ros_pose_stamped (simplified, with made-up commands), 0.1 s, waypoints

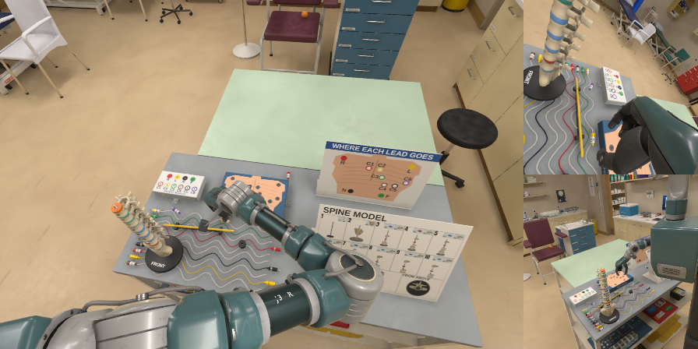R 439 -232 200, -1 0 -100, 82 58 -1, 22, tips 15 21 124, 15 73 125, 7 43 74, -10 40 66, -22 39 59. Base. Camera 20 -324 969, 57 -8 -82, -20 -98 -5
pose: {position: {x: 0.4389, y: -0.2321, z: 0.1998}, orientation: {x: -0.460, y: -0.888, z: 0.005, w: 0.005}}
gripper: {position: 0.0224}
thumb: {thumb_x: 0.0151, thumb_y: 0.0205, thumb_z: 0.1240}
index: {index_x: 0.0149, index_y: 0.0727, index_z: 0.1253}
middle: {middle_x: 0.0066, middle_y: 0.0433, middle_z: 0.0741}
ring: {ring_x: -0.0096, ring_y: 0.0401, ring_z: 0.0661}
little: {little_x: -0.0217, little_y: 0.0390, little_z: 0.0594}
base: {forward: 0.0000, left: 0.0000, turn_left: 0.000}

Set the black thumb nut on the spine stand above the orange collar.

pose: {position: {x: 0.4077, y: -0.2791, z: 0.1027}, orientation: {x: -0.601, y: -0.799, z: 0.000, w: 0.002}}
thumb: {thumb_x: 0.0150, thumb_y: 0.0203, thumb_z: 0.1240}
index: {index_x: 0.0147, index_y: 0.0719, index_z: 0.1252}
middle: {middle_x: 0.0065, middle_y: 0.0438, middle_z: 0.0737}
ring: {ring_x: -0.0097, ring_y: 0.0399, ring_z: 0.0656}
little: {little_x: -0.0208, little_y: 0.0387, little_z: 0.0595}
base: {forward: 0.0000, left: 0.0000, turn_left: 0.001}
